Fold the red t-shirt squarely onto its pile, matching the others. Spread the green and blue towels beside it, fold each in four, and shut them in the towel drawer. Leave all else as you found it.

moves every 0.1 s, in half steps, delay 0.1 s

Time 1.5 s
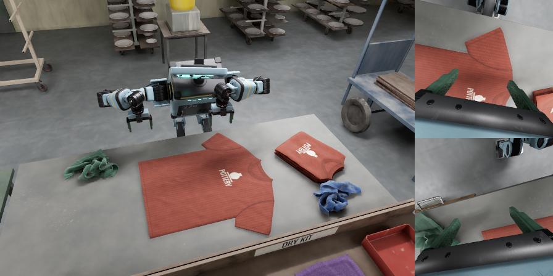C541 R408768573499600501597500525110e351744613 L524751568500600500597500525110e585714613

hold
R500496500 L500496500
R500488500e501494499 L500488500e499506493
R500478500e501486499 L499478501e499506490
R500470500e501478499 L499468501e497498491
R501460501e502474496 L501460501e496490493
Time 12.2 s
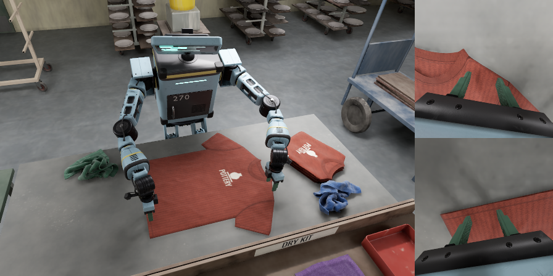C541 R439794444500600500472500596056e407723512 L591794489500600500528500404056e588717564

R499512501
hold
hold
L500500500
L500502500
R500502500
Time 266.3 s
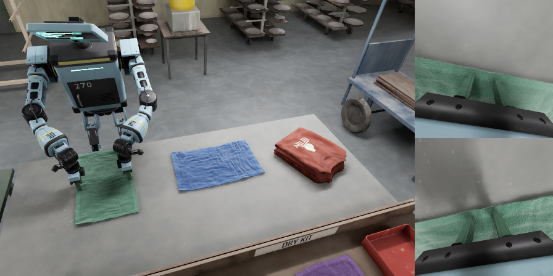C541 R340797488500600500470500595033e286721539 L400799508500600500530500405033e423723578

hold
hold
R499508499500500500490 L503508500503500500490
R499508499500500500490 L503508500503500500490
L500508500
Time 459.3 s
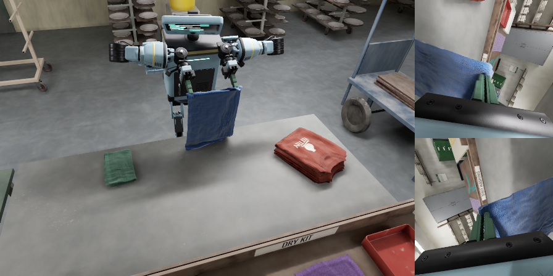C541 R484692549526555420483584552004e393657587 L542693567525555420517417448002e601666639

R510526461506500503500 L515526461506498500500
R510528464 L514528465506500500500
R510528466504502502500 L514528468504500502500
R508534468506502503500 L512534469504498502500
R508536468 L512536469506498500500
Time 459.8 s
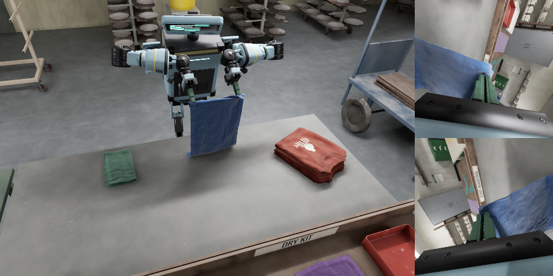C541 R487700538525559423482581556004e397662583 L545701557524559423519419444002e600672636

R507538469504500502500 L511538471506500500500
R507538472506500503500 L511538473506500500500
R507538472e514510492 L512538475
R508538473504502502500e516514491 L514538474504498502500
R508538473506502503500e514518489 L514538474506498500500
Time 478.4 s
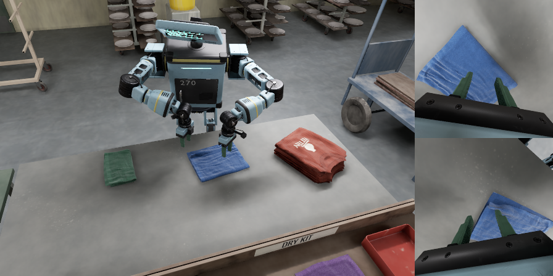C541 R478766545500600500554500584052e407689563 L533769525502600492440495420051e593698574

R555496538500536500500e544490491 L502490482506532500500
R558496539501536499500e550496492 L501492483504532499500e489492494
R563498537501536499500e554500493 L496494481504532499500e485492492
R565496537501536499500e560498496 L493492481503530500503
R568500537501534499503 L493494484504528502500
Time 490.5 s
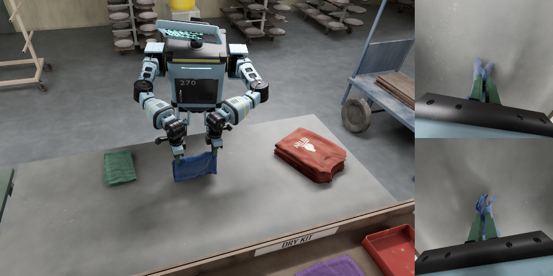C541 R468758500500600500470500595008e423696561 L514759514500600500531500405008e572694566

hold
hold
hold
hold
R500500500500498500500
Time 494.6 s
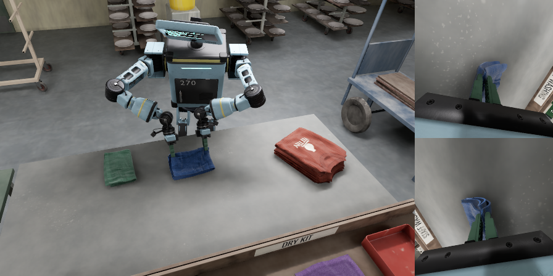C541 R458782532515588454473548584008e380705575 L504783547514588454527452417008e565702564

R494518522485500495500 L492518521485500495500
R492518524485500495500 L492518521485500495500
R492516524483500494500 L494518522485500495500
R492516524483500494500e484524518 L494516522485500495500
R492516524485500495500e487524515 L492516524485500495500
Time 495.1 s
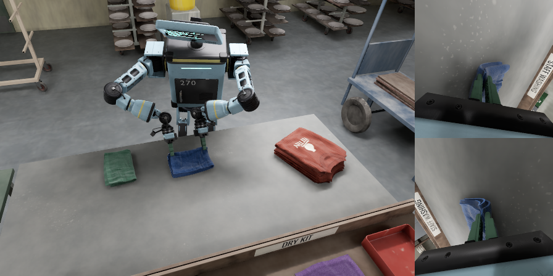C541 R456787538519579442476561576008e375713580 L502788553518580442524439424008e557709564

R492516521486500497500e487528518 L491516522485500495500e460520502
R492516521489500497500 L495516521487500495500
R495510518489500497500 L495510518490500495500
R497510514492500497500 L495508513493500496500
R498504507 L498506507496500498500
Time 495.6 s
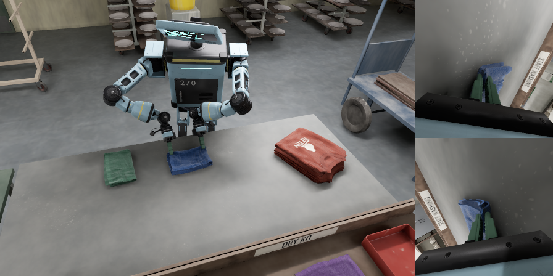C541 R454791544521572434478570568008e373719585 L500792559521572434522430431008e548714565

L500502503497498500500
R500500500
hold
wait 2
L500500500
R500500500500500500510 L500500500500500500509
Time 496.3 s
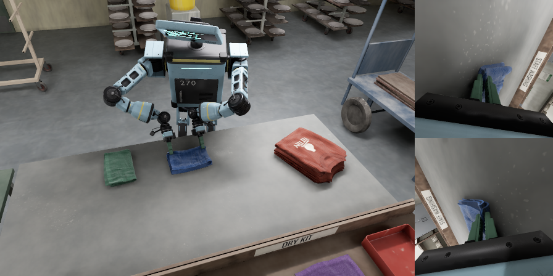C541 R454791544521571433478570568008e372720585 L500792559522571433522429433008e548715565

R499498501 L499498501
R498496504499500499509 L498496504500500500509
R498492510 L498492510
R497486517 L495486515
R494478522 L494480522
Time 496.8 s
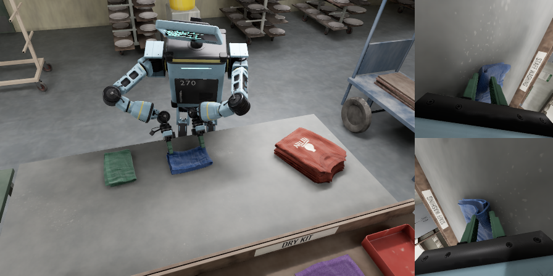C541 R453790546522571433479571567026e371719586 L500791561522571433522429433026e547715565

R491474520503500503506 L494474522503502500506
R494470511510500505500 L495470513508500503500
R499468501515500505503 L500468503515500505503
R499468496520500506500 L504468499520500506500e536464494
R497468494520500506504 L506466497520500506504
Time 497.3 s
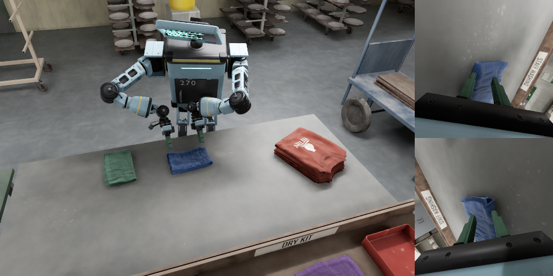C541 R452781549519578441476562574035e369712585 L499782564519578440524437426035e552709564

R499466493520500506500 L504466496520500506500
R497468491520500506503 L506468495520500506503
R498468489518500508500 L507468493518500508500
R498468489517500506503 L507468490517500506503
R498468486517500506500 L510470488518500505500
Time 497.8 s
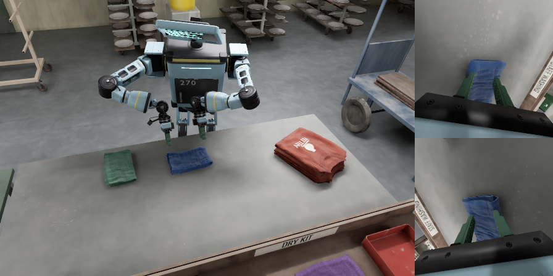C541 R451772547514588455473547584045e371701582 L501773563514588455527453416045e563701564

R496470484517500506503e510460488 L510472485517500506503
R498472483517500506500 L512472483515500505500
R498474483515500505503 L513472482515500505503
R498472480515500505500 L512472481515500505500
R498476480515500505503 L512476481515500505503
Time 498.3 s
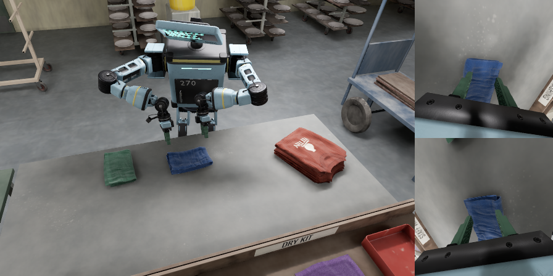C541 R451765543510594468471534590051e374692579 L504766558510594468529467410051e574696566

R496478479515502505500 L515476478515500505500
R498480480513502505500 L513480479513500505500
R500484486508500503500 L510486485508500503500e515486508
R500490492506500503500 L506492492504498502500
L502496496503500500500
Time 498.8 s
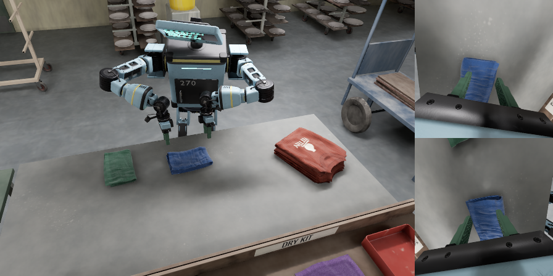C541 R450759538507598479470522593054e377688577 L507761553506598479530478407054e580693568

hold
R499500499 L500500500500500500500
hold
B500499499
B501495495
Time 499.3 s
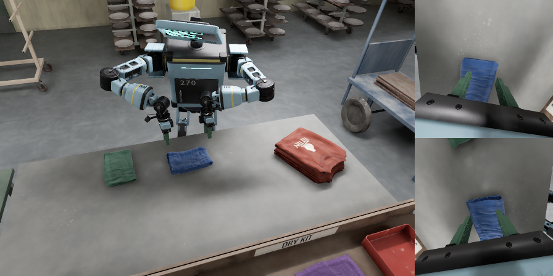C541 R450759538506598480470521593054e377688577 L507761553506598480530479407054e579693568

B504490490
B506485485
R496502498 B507480481
B509476476
B510472472
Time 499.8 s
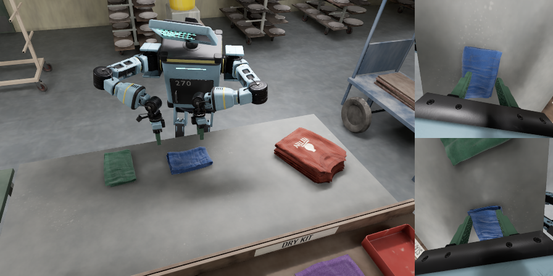C541 R434759537505598480476521595054e364688581 L492761549505598480524479405054e565693559

B511469469
B511466467
B512464464
B513464463
B513463463
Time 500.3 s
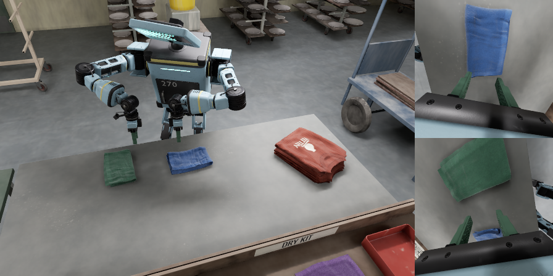C541 R400759539502598479489521597054e336688591 L459761543502598479511479403054e533693544

B512464464
B512465465
B512467466
B511470469
B509472473
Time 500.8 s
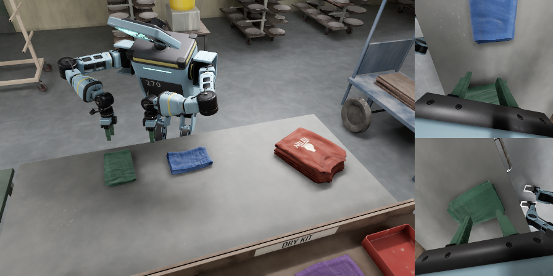C541 R364760546499598479503521598054e310688606 L423761542500598479497479402054e499693533

B508476477
B507481481
B506485485
B504490490
B502496495
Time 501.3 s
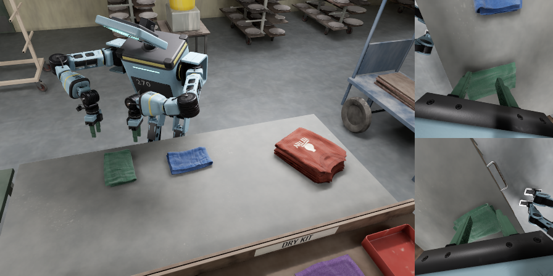C541 R350760551498598479508521597054e297688614 L408761543498598479492479403054e481693529

hold
hold
hold
hold
R494504505497498500500
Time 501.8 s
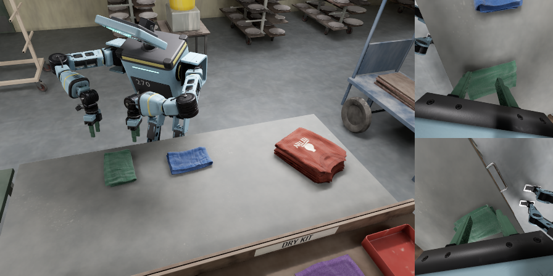C541 R350759551498598479508521597054e297688615 L408761543498598479492479403054e481693529

R490506512494496500500
R482514525492494500500
R472522535489492500497
R463530543483488499500
R460536545480486499500
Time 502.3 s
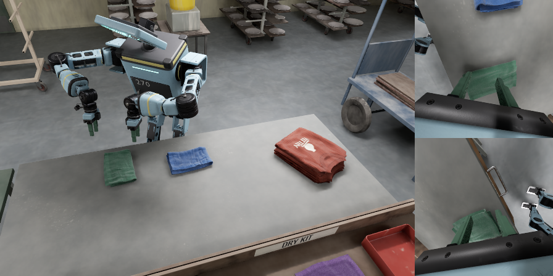C541 R344764558500595469502531595051e291692627 L408761543498598479492479403054e481693529

R463542546479486501500
R468546544477486499500
R472550540479484498500
R475554537477484496497
R478560535477486496500
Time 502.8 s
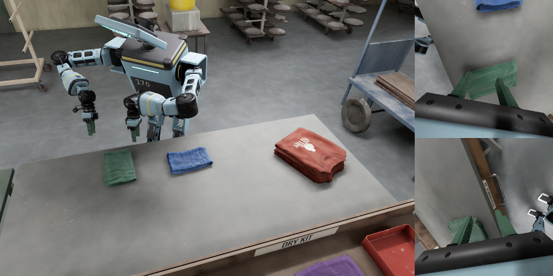C541 R335777569507587451489550586048e285701651 L408761543498598479492479403054e481693529

R481560532477488496500
R484564529479488495500
R486566526479486495497
R489566521479486495500
R492564518480488497500
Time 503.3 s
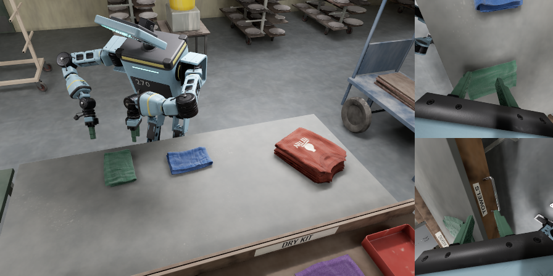C541 R331795576517574435482567572045e286710664 L408761543498598479492479403054e481693529

R497560511483490497500
R500552503485492495500e513546507
R503546500486494497500e515548510
R503546497486496497500e521558519
R504546493487500495500
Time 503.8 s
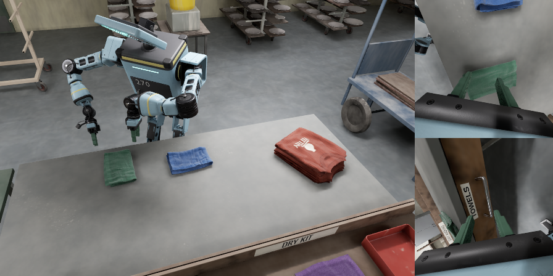C541 R330809577524563426480578560045e290723668 L408761543498598479492479403054e481693529

R503542492489502497500
R503528492492500500500
R502516496496500498500
R500506497
hold
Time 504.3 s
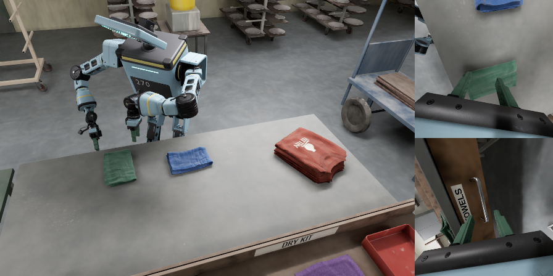C541 R331816575526558422483582555045e295735673 L408761543498598479492479403054e481693529

R499500499
hold
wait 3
R503500500
hold
hold
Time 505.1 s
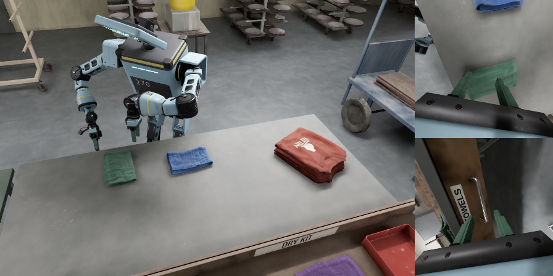C541 R331816575525557422483582555045e296735672 L408761543498598479492479403054e481693529

hold
R500500497
R500504494499500501496
R503508489
R506512483500500500492
R506516475
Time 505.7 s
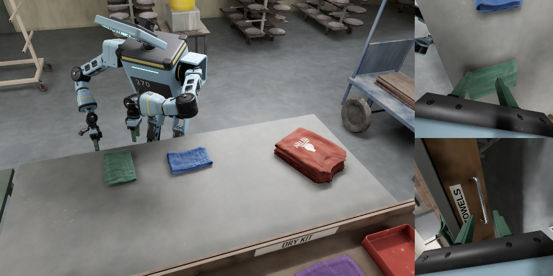C541 R332818572525557422482582554037e296737670 L408761543498598479492479403054e481693529

R507520472500500500495
R508520471
R509522472
R509524469
R508522471
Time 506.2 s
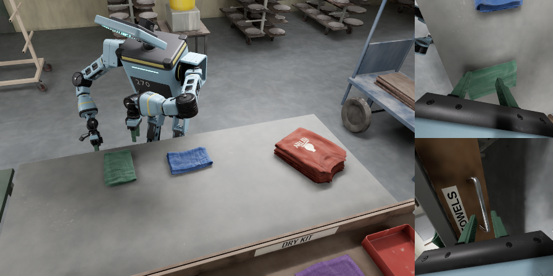C541 R334824563525557422482582554032e300743663 L408761543498598479492479403054e481693529

R508518476
R506514480500500500497
R505510487
R502506493
hold
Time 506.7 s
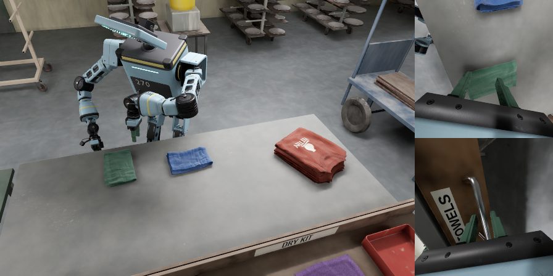C541 R336827560525557422482582554029e302747659 L408761543498598479492479403054e481693529

hold
hold
R500500500500500500493
hold
hold
hold
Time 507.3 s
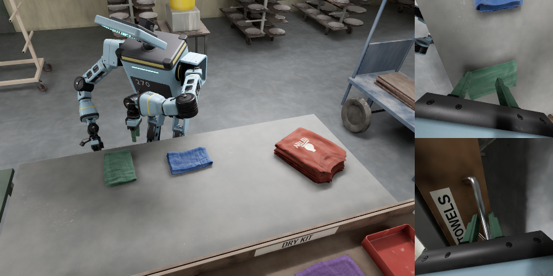C541 R336827559525557422482582554022e302747659 L408761543498598479492479403054e481693529

R500500500501500499487
hold
hold
hold
R500500500500500503494
hold
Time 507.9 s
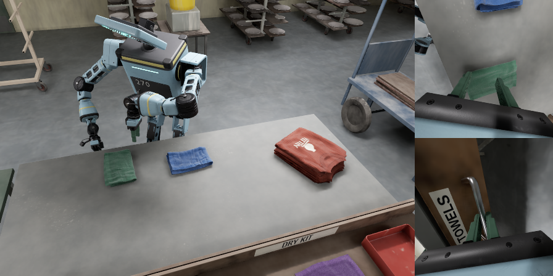C541 R336827559526557422483582555012e302747658 L408761543498598479492479403054e481693529

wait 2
R499500501
R497500506
R495500513
R492500518
R491500528
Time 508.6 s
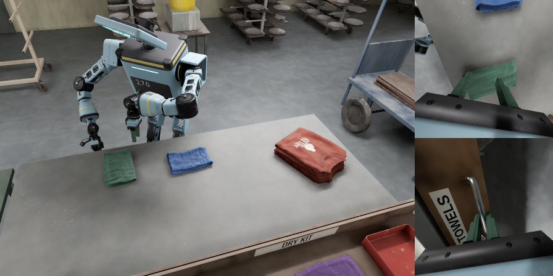C541 R335827560526557422483582555012e302747659 L408761543498598479492479402054e481693529

R488500534
R488500536
R486500535
R486500535
R486500535
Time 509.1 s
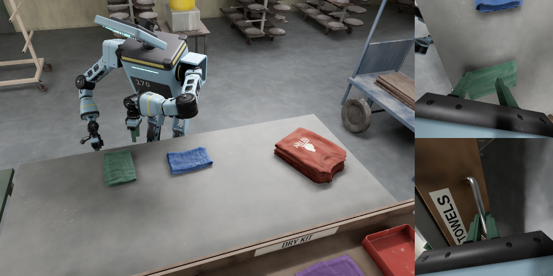C541 R334827566526557422483582555012e303747667 L408761543498598479492479402054e481693529

R486500535
R486500535
R486500532
R488500528
R489500524
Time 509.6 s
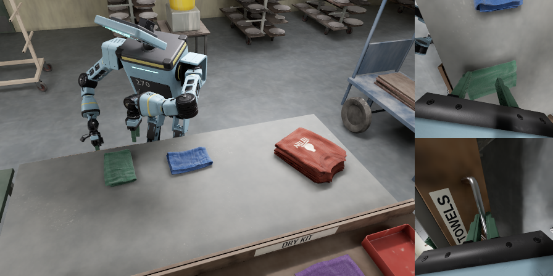C541 R332827571526557422483582554012e305748673 L408761543498598479492479403054e481693529

R491500520
hold
hold
R493500513
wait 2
R491500517
R489500521
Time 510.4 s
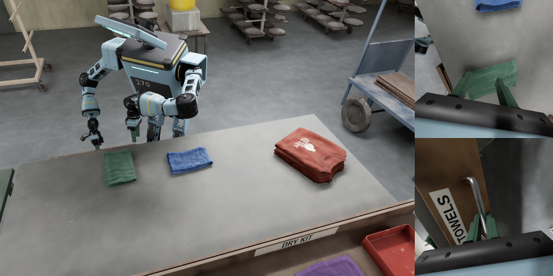C541 R332827572526557422483582554012e305748675 L408761543498598479492479403054e481693529

R488500528
R485500536
R482500542
R480500546
R480500546e518498549
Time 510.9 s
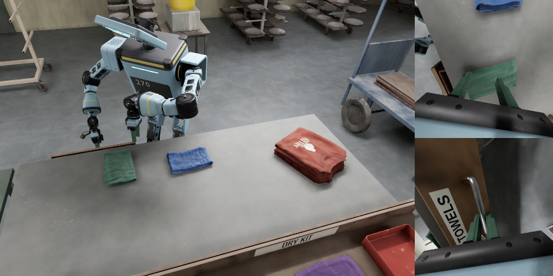C541 R330827579526557422483582554012e308748683 L408761543498598479492479403054e481693529

R480500546
R479500545
R479500545
R479500545
R479500545
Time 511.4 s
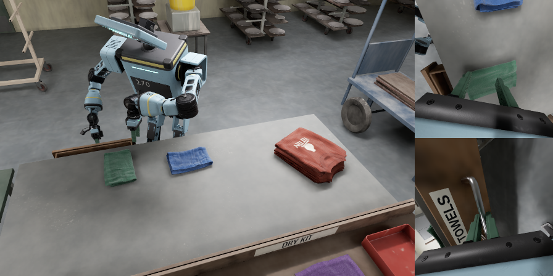C541 R327827589526557422483582554012e314749693 L408761543498598479492479403054e481693529

R479500545
R479500545
R479498545
R479498545
R477498543
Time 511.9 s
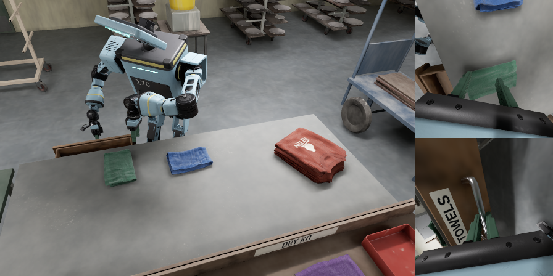C541 R324827599526557422483582554012e318747701 L408761543498598479492479403054e481693529

R477498543
R476498545
R477498543
R478498540
R479498536
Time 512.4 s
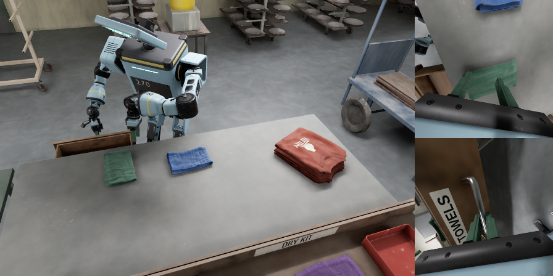C541 R321827608526557422483582554012e322745707 L408761543498598479492479403054e481693529

R482498528
R484498521
hold
hold
hold
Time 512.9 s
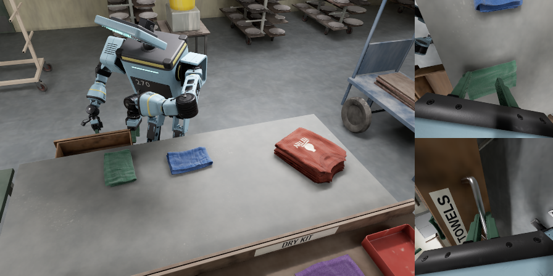C541 R320827611526557422483582554012e323744709 L408761543498598479492479403054e481693529

R485498514
R485498519
R484498526
R482498531500502503500
R482498533
R483498535
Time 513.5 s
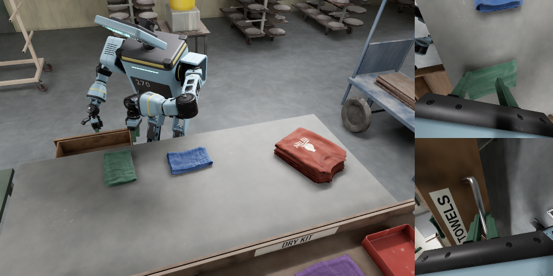C541 R319827615526557422483582554012e325743712 L408761543498598479492479403054e481693529

R485498533
R485498533
R486498535
R486498535
R488498534
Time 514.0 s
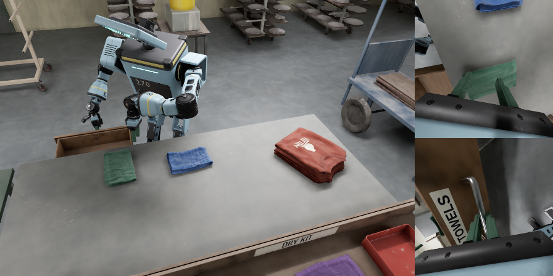C541 R317827621526557422483582554012e327742715 L408761543498598479492479403054e481693529

R489498535
R491498531
R492498527
hold
hold
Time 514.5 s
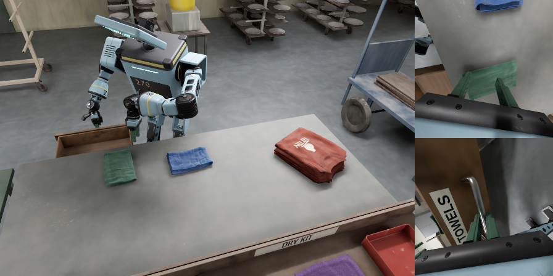C541 R316827626526557422483582554012e329741717 L408761543498598479492479403054e481693529

hold
R495498515
R495498518
R494498522
R492498527
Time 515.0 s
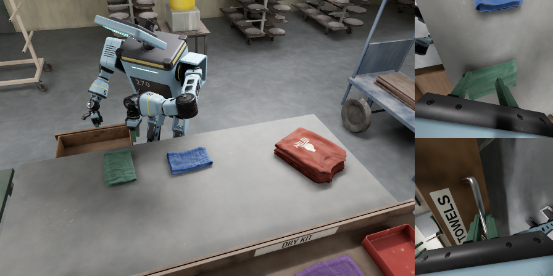C541 R315827627526557422483582554012e329741717 L408761543498598479492479403054e481693529

R492498527
R492498527
R492498524
R494498522
hold
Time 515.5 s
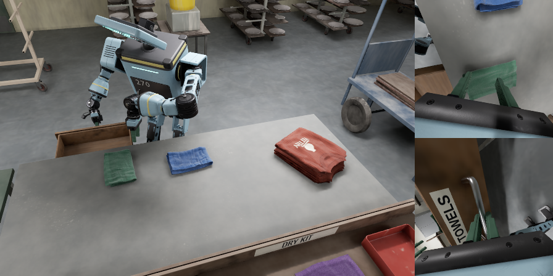C541 R314827631526557422483582554012e330740718 L408761543498598479492479403054e481693529

hold
hold
R495498515
R495498518
R494498522
R494498525
